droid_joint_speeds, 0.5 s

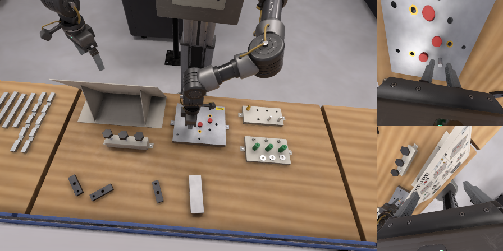R joints 134 49 -133 124 -69 19 -167, 430 -360 333, 0 0 -100, -56 -83 0, 110. L joints 82 1 -112 80 -67 -5 83, 499 31 68, 0 -1 -100, 100 7 0, 28. Torso joints 878. Base. Camera 942 57 857, -48 -4 -88, -14 99 3

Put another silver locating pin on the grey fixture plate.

[-0.01, 0.00, 0.00, 0.00, 0.00, -0.01, 0.00, 0.00, 0.12, 0.47, -0.03, 0.62, -0.01, -0.11, 0.11, 0.75, 0.003, 0.000, 0.000, 0.000]
